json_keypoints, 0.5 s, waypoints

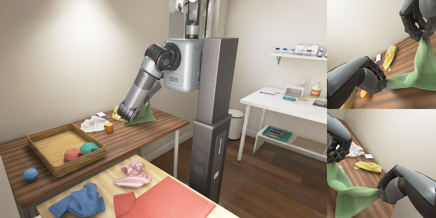R 507 -128 932, 3 2 -100, 93 36 3, 0, tips 16 42 121, 24 58 124, 6 60 124, -13 53 121. L 450 35 910, 3 1 -100, -98 -20 -3, 1, tips 18 -41 122, 25 -59 125, 6 -58 124, -13 -53 121. Base. Camera -560 910 1378, 61 -70 -36, -75 -66 2
{"right": {"points": [503.3, -129.9, 1051.9, 497.4, -131.4, 931.6, 516.4, -124.1, 932.3], "thumb": [15.6, 41.6, 121.4], "index": [24.4, 57.5, 124.3], "middle": [5.6, 59.5, 124.1], "ring": [-13.1, 53.5, 120.9]}, "left": {"points": [445.4, 33.8, 1029.8, 439.2, 32.7, 909.5, 459.8, 37.0, 910.2], "thumb": [18.0, -40.9, 122.1], "index": [24.5, -58.6, 124.5], "middle": [5.6, -58.3, 124.5], "ring": [-13.1, -53.1, 120.7]}, "base": [0.0, 0.0, 0.000]}

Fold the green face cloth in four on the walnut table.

{"right": {"points": [500.3, -130.6, 1081.0, 497.2, -131.0, 960.6, 516.7, -126.7, 961.7], "thumb": [18.9, 53.2, 117.0], "index": [23.6, 49.6, 120.9], "middle": [5.6, 56.1, 122.5], "ring": [-13.2, 53.4, 120.9]}, "left": {"points": [465.8, 50.4, 1073.1, 462.9, 50.3, 952.7, 482.7, 52.3, 953.9], "thumb": [19.2, -56.2, 115.8], "index": [23.6, -48.0, 121.0], "middle": [5.6, -52.6, 121.9], "ring": [-13.2, -53.4, 120.8]}, "base": [-0.1, 0.0, -0.001]}
